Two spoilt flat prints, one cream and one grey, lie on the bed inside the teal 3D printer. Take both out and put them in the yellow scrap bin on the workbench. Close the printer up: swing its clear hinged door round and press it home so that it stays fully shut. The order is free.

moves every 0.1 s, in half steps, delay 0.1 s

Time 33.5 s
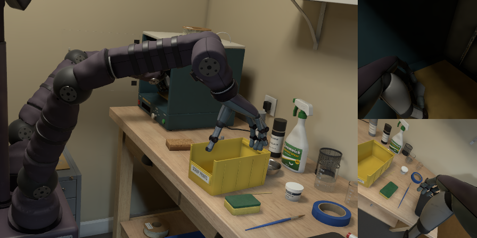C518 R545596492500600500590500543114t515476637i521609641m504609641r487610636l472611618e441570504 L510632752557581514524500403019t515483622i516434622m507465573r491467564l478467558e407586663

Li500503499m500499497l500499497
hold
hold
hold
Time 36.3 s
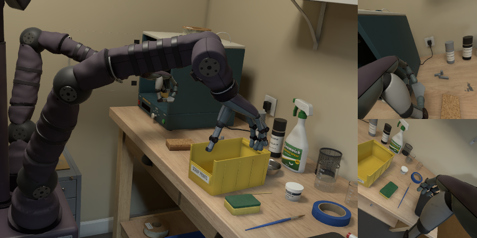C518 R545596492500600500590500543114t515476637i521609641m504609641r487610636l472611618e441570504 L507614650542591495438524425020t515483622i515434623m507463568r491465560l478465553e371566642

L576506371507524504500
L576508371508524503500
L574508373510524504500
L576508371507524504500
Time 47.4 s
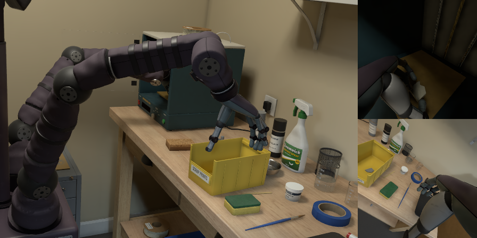C518 R545596492500600500590500543114t515476637i521609641m504609641r487610636l472611618e441570504 L522630730559581503506500400031t515490623i515425624m507465580r491468570l478468563e405582659

L501512501
L499514501
L497514500
L497514500
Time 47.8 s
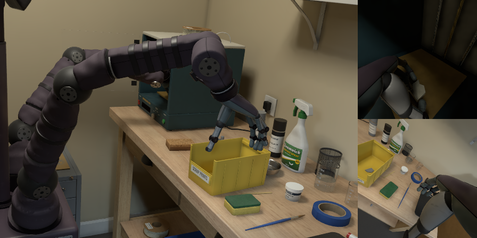C518 R545596492500600500590500543114t515476637i521609641m504609641r487610636l472611618e441570504 L523633730559581503506500400031t515490623i515425624m507465580r491468570l478468563e406583659

hold
L499504499
hold
Lt500496499i500505499
L497498500t500495499i500506499
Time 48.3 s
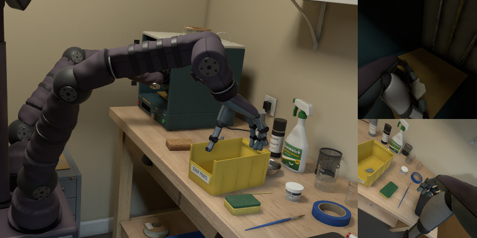C518 R545596492500600500590500543114t515476637i521609641m504609641r487610636l472611618e441570504 L523634730559581503506500400030t516490623i515425624m507465580r491468570l478468563e406583659

Lt499496499
Lt499494500i500505500
Lt500495500i500505500
Lt500500499i500501499
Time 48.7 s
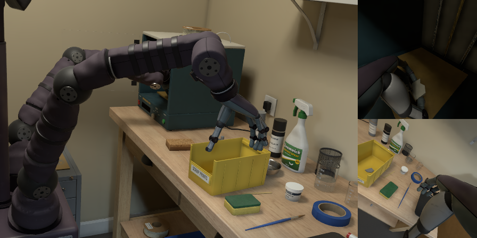C518 R545596492500600500590500543114t515476637i521609641m504609641r487610636l472611618e441570504 L523634730559581503506500400021t515485622i515432623m507465580r491468570l478468563e406583659

Lt500500499i500502498m500500498r500500498l500500498
L497496500t500497499i501504497m500500496r500500496l500500497
L497488500t500493499i501507497m500500496l500500497
L496482499t501493499m500500496r500499496l500499497
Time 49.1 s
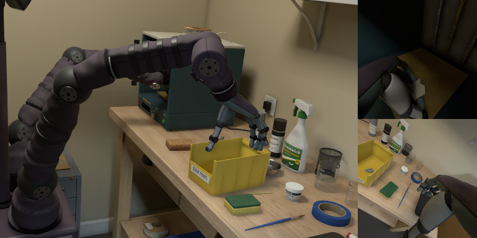C518 R545596492500600500590500543114t515476637i521609641m504609641r487610636l472611618e441570504 L523634730559581503506500400021t515485621i515432622m507465577r491467567l478468560e406583659

L487476496t501493499i501508498m500500496r500499496l500499497
L482478493m500500496l500499497
Lm500500496r500499497l500499497
L490492496t501493499m500500496r500499497l500499497
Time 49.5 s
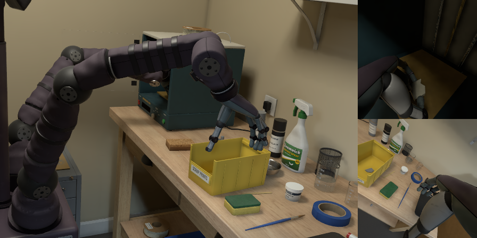C518 R545596492500600500590500543114t515476637i521609641m504609641r487610636l472611618e441570504 L521631729559581503506500400020t515483621i515433623m507465572r491466562l478467556e405582659

Lm500499496r500499497l500499497
hold
Lm500499498r500499498l499499498
L496498499
L480494491
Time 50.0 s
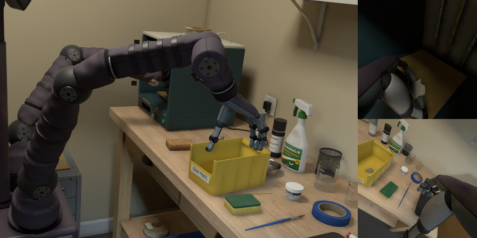C518 R545596492500600500590500543114t515476637i521609641m504609641r487610636l472611618e441570504 L520630729559581503506500400020t515483621i515433623m507463567r491465559l478466553e404581658

L459490481501502501500
L427484468503506500500
L399478453504508501500
L378476443504510501500
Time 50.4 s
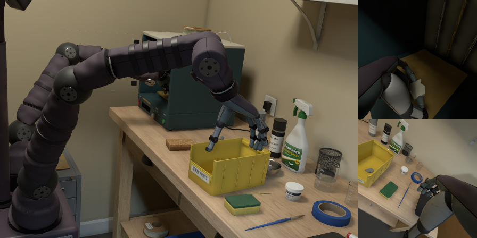C518 R545596492500600500590500543114t515476637i521609641m504609641r487610636l472611618e441570504 L516629727559581503505500400020t515483621i515433623m507463566r491465558l477465552e399578657

L371474436503512503500
L375474426504516504500
L385472416508522506500
L410468398513530507500
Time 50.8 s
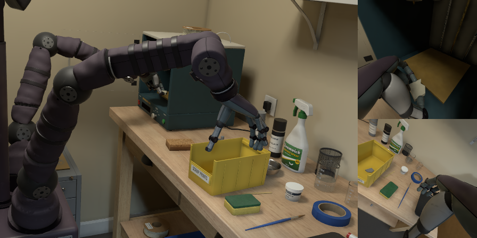C518 R545596492500600500590500543114t515476637i521609641m504609641r487610636l472611618e441570504 L496625717558581502499503400020t515483621i515433623m507463566r491464558l477465552e378570650

L437466383514536509500
L475466374515542510500
L505468373517546512500
L532470372518546513500
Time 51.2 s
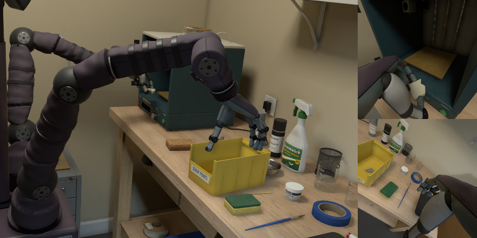C518 R545596492500600500590500543114t515476637i521609641m504609641r487610636l472611618e441570505 L485620699555583498481510402020t515483621i515433623m507463566r491464558l477465552e360567643

L547472373520546512500
L559474371518544510500
L563480372517542509500
L566484370514540509500
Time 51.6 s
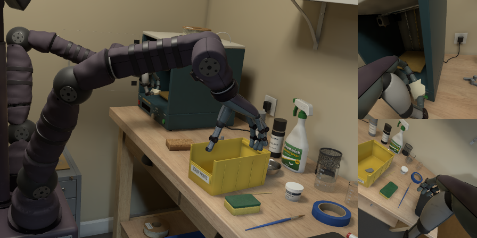C518 R545596492500600500590500543114t515476637i521609641m504609641r487610636l472611618e441570505 L491616679549587494457518412020t515483621i515433623m507463566r491464558l477465552e359567642

L569488370514538509500
L571492370513534507500
L573498371511528506500
L573500371510526504500
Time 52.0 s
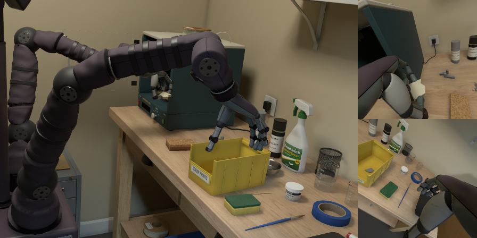C518 R545596492500600500590500543114t515476637i521609641m504609641r487610636l472611618e441570505 L502614658542590492438522424020t515483621i515433623m507463566r491464558l477465552e367566642

L573504371508522503500
L573506374508522503500
L574508373508522503500
L574508373508520503500
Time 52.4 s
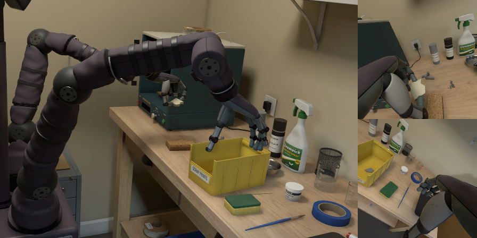C518 R545596492500600500590500543114t515476637i521609641m504609641r487610636l472611618e441570504 L514615637539592491428524435020t515483621i515433623m507463566r491464558l477465552e380567642

L574508373508520503500i501509496m500499499r500499500l500499500
L574506373508520503500
L573506374507520504500
L573506374507522504500
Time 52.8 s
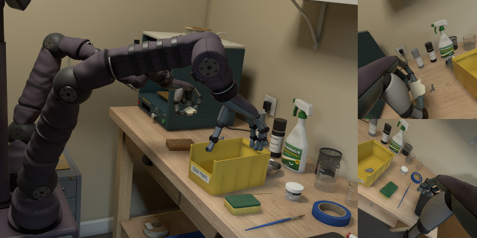C518 R546596492500600500590500543114t515476637i521609641m504609641r487610636l472611618e441570504 L527617617535593492421525444020t515483621i515433623m507462565r491464558l477464552e396569638

L574508375508520503500
L573508374508520503500
L574508373508520503500e603550437
L574508373508520503500e602558430
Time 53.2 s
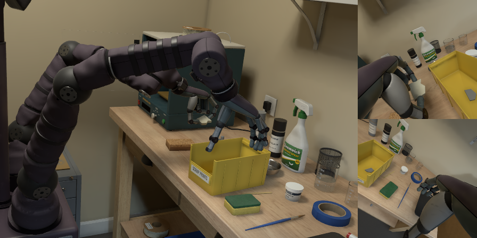C518 R546596492500600500590500543114t515476637i521609641m504609641r487610636l472611618e441570504 L539618597532595492414525455020t515483621i515433623m507462565r491464558l477464552e412574630

L574508375508520503500e600568420
L566508387507518502500
L555506402506516503500
L541504427504512501500
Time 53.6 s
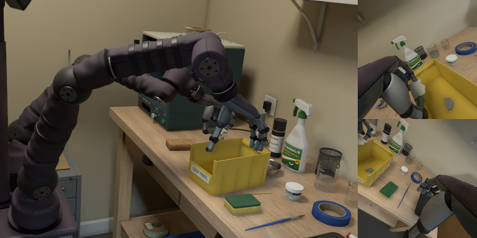C518 R546597492500600500590500543114t515476637i521609641m504609641r487610636l472611618e441570504 L551620577528596493409524466020t515483621i515433623m507462565r491464558l477464552e428584618

L528502448503510500500
L516500471
L507498485
hold
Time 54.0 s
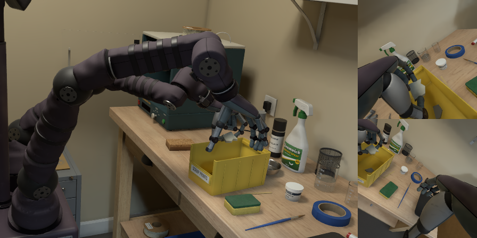C518 R546596492500600500590500543114t515476637i521609641m504609641r487610636l472611618e441570504 L557621567527596494407524472020t515483621i515433623m507462565r491464558l477464552e435591608

hold
hold
hold
L499524501503500506500
L500554503504500513500
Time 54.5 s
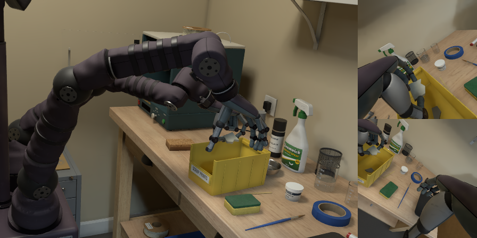C518 R545596492500600500590500543114t515476637i521609641m504609641r487610636l472611618e441570504 L558620566527596494407524473020t515483621i515433623m507462565r491464558l477464552e436592607

L501592501505500523500
L503616503507500527500
L501626501507500530500
L501624501508500528500
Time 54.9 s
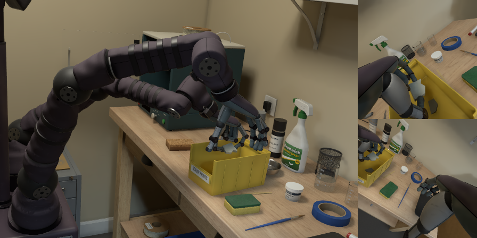C518 R546596492500600500590500543114t515476637i521609641m504609641r487610636l472611618e441570504 L558632566517598496405516473020t515483621i515433623m507462565r491464558l477464552e439597605

L501604501507500524500
L500582500505500520500t500495500i501507497
L499550501t500498500i500502499
Lt500501500i500499500
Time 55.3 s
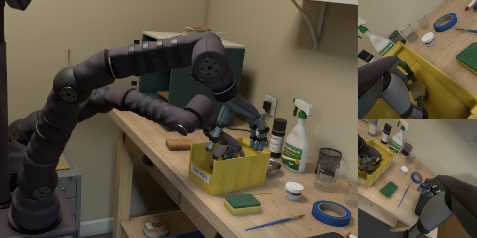C518 R546596492500600500590500543114t515476637i521609641m504609641r487610636l472611618e441570504 L558651566503600500404503473021t515483621i515433623m507462565r491464558l477464552e445606601

L496508501t500503500i500497500
Lt499505501i500496500
hold
Lt500502500i500497500m500502505r500502504l500502503
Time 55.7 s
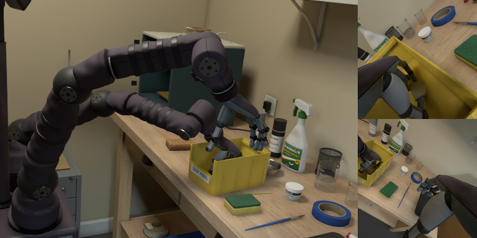C518 R545596492500600500590500543114t515476637i521609641m504609641r487610636l472611618e441570504 L558654566500600500404500473025t515486622i515430623m507462565r491464558l477464552e446608600

Lm500501507r500503507l500502505
L497492503t501502501i500498501m500501507r500504508l500502505
L496470501499500496500m500500508r500501506l501501506e497494508
L496440501497500489500i500499501m500501507r500501505l501501505
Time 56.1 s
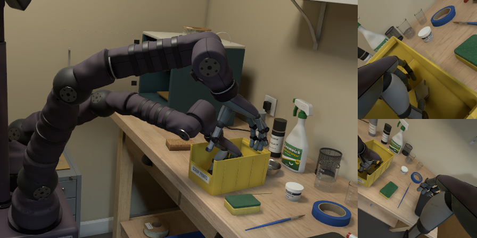C518 R546596492500600500590500543114t515476637i521609641m504609641r487610636l472611618e441570504 L558654566500600500404500473029t515489622i515427623m507464572r491467565l477466557e446608600

L493402501495500480500m500501505l501501504
L491374503493500473500l500501502
L490358501493500470500m500500501r500500501
L489356503493500470500
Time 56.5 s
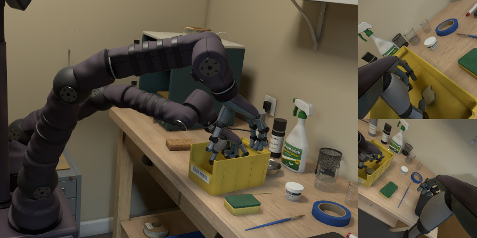C518 R546596492500600500590500543114t515476637i521609641m504609641r487610636l472611618e441570504 L558642566509600498404508473030t515490623i515426624m507465579r491468570l478468562e443602603

L491374503493500473500
L491398503495500477500
L496436501
L496466501
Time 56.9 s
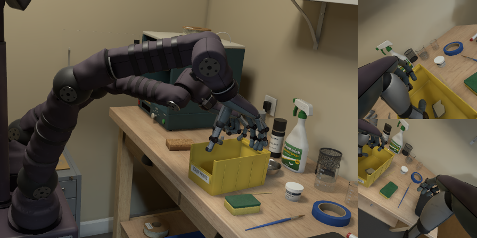C518 R545596492500600500590500543114t515476637i521609641m504609641r487610636l472611618e441570504 L557621566524597495406522473030t515490623i515426624m507465580r491468570l478468562e437593606

L497486500
hold
hold
hold
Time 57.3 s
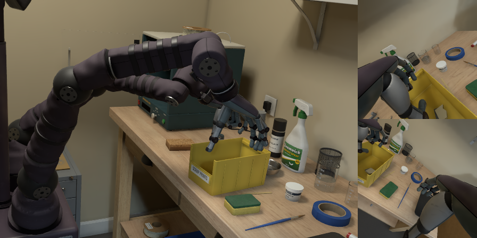C518 R546596492500600500590500543114t515476637i521609641m504609641r487610636l472611618e441570504 L558617566527596494407524473030t515490623i515426624m507465580r491468570l478468562e436592606

L480492517500498500500
L461486535501494499500e468462545
L433474560501490499500e441438571
L411468578503488497500
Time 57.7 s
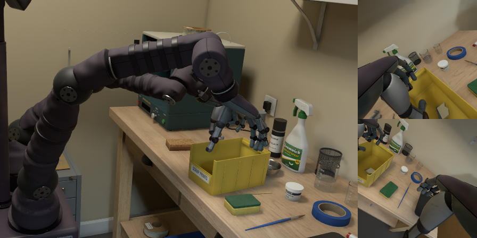C518 R546596492500600500590500543114t515476637i521609641m504609641r487610636l472611618e441570504 L554616569527596495408525471030t515490623i515426624m507465580r491468570l478468562e434590608

L397464592503486497500
L391462597503486497500
L389462599503486500500
L389462599503484500500t500495499i500506499
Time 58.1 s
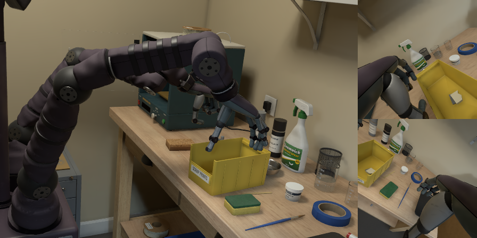C518 R545596492500600500590500543114t515476637i521609641m504609641r487610636l472611618e441570504 L539610583530595498411527465030t515490623i515426624m507465580r491468570l478468562e419577621

L389462599503484500500t501488498i501512499
L389462599503484500500
L389460599503484500500t500489499i501512499
L388460597504484499500t500494500i500505500
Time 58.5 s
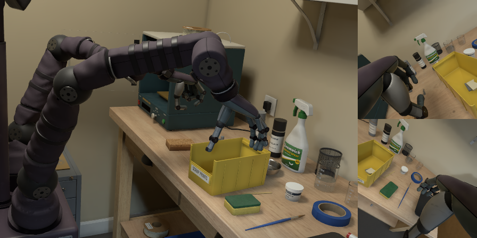C518 R545596492500600500590500543114t515476637i521609641m504609641r487610636l472611618e441570504 L522604599531595502414529458013t516479622i516437623m507465580r491468570l478468562e400569631

L388460597504484499500t500496500i500505500
L388462597504486499500t501497500
L388462597503486500500t500501500
L389464599501486499500t500499500
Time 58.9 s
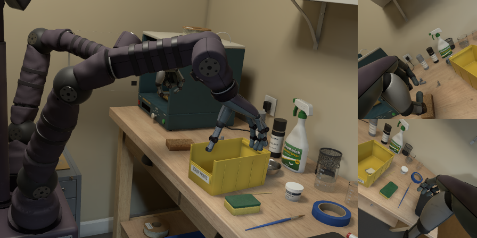C518 R545596492500600500590500543114t515476637i521609641m504609641r487610636l472611618e441570504 L504598614532595507418531451004t516473622i516443623m507465579r491468570l478468562e381565636

L388464597503486497500t500501500i501503499r500500499
L385466594503486497500t500498500i500501500r501500500
L382468594503486497500t500498499i500503498r500500499
L382470594504488496500t500499500i499499500r500500501
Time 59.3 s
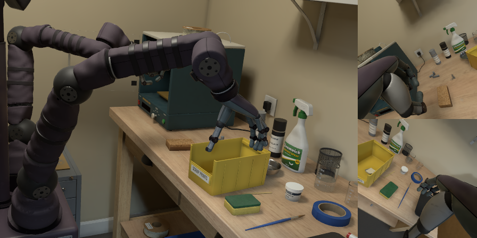C518 R545596492500600500590500543114t515476637i521609641m504609641r487610636l472611618e441570505 L487593630533594510423533446003t516473622i517444623m507465579r492468570l478468562e361565639

L381472593504488496500i500499500
L381474590504488496500
L378476590504488496500
L378478587504490496500
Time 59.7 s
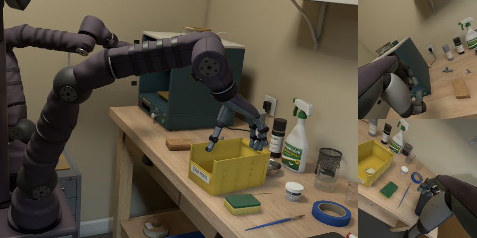C518 R545596492500600500590500543114t515476637i521609641m504609641r487610636l472611618e441570505 L468588645535593514428536441003t516472622i517444623m507465580r491468571l478468562e342570639

L377480588503492494500
L375482587504492493500
L374484586504492493500
L374486583504492493500
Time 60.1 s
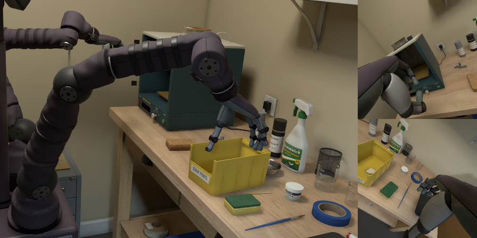C518 R545596492500600500590500543114t515476637i521609641m504609641r487610636l472611618e441570505 L449585659537591518432540439003t516472622i517444623m507465580r491468571l478468562e324578637

L374488583504494493500
L373490581504494493500e417578494
L370492581506494492500e421584496
L371492580506494492500e426586499
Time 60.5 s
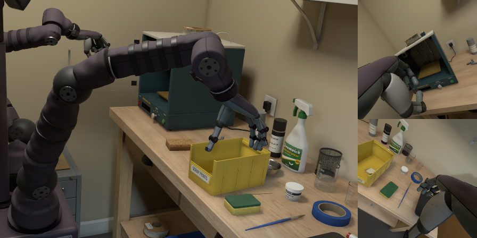C518 R545596492500600500590500543114t515476637i521609641m504609641r487610636l472611618e441570505 L429583672541589522436545438003t516472622i517444623m507465580r491468571l478468562e309589635

L371492580506496492500
L371492580506496492500
L371494580504496490500
L371494580504494490500e455580499
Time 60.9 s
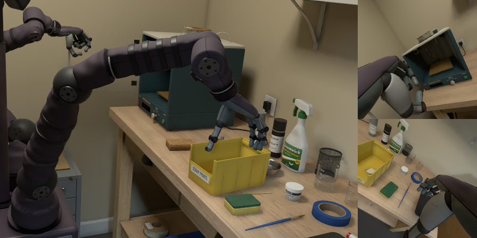C518 R545596492500600500590500543114t515476637i521609641m504609641r487610636l472611618e442570505 L408582685545586525440550438003t516472622i517444623m507465580r491468571l478468562e297603635

L371494580506494492500e462576504
L371494580506494492500e469572508
L371494580506496492500e474566508
L373494579504496490500e480560511
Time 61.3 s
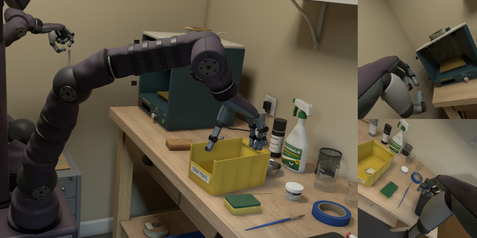C518 R545596492500600500590500543114t515476637i521609641m504609641r487610636l472611618e441570505 L388580698549582529444555437003t516472622i517444623m507465580r491468571l478468562e291616635

L371494580504496490500e484556512
L374494577506496492500e488550517
L389496569504496493500e493538515
L406496558503496494500e497528517
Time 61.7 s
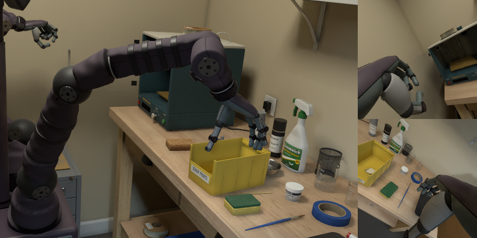C518 R545596492500600500590500543114t515476637i521609641m504609641r487610636l472611618e441570505 L368579711553579532449559438003t516472622i517444623m507465580r491468571l478468562e288625637

L430498543501496496500
L451498530
L473498518501498499500
hold
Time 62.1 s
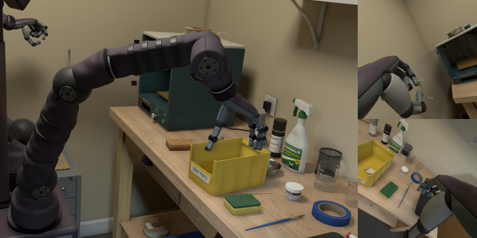C518 R545596492500600500590500543114t515476637i521609641m504609641r487610636l472611618e441570505 L357579718554577534451561438003t516472622i517444623m507465580r491468571l478468562e287629639

hold
L499500501
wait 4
L503500497
hold
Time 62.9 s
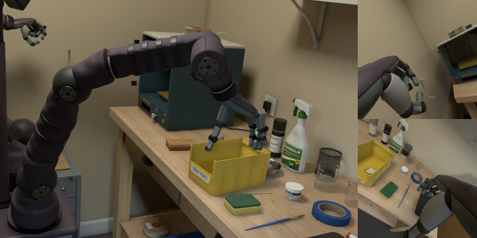C518 R545596492500600500590500543114t515476637i521609641m504609641r487610636l472611618e441570505 L355579719554577534451562438003t516472622i517444623m507465580r491468571l478468562e287630640

hold
hold
hold
L500498523501504499500
L498496547504512499500
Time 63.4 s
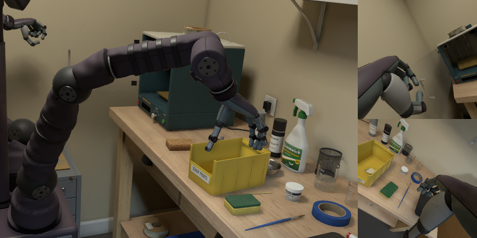C518 R545596492500600500590500543114t515476637i521609641m504609641r487610636l472611618e441570505 L356579718554577534451562438003t516472622i517444623m507465580r491468571l478468562e287630639

L496494582506520497500
L494492609509526497500e546496605
L498492627509530497500e563490620
L508494629509530497500e574482620
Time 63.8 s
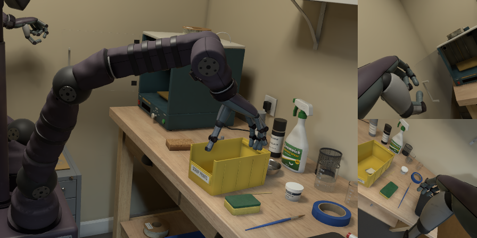C518 R545596492500600500590500543114t515476637i521609641m504609641r487610636l472611618e441570505 L355578729558575531447564444003t516472622i517444623m507465580r491468571l478468562e291629649

L531494609507524499500e572478600
L555496583506516497500
L574496556504510499500
L583498537
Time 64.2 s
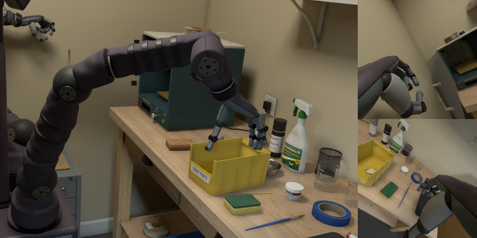C518 R545596493500600500590500543114t515476637i521609641m504609641r487610636l472611618e441570505 L359577747563574525440566455003t516472622i517444623m507465580r491468571l478468562e302626667

L586496520
L583498503
L570498474500498500500e496504496
L553498446e480510483
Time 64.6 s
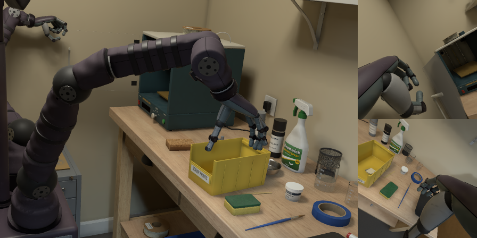C518 R545596492500600500590500543114t515476637i521609641m504609641r487610636l472611618e441570504 L372577752564573524439567457003t516472622i517443623m507465580r491468571l478468562e306624671

L541498421
L537498409499498501500
L543498397
L553498388497498503500e465496450
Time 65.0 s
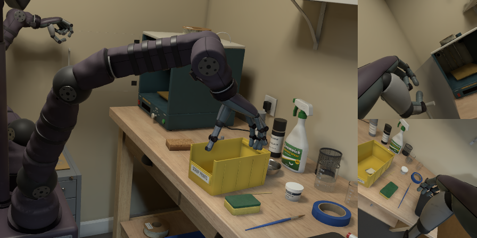C518 R545596492500600500590500543114t515476637i521609641m504609641r487610636l472611618e441570504 L380577742563573525440567456003t516472622i517443623m507465580r491468571l478468562e302626667

L564498382497498503500e470490449
L573500380496498504500t501500500e477482453
L583500384e485470456
L590500388497498506500e492462460
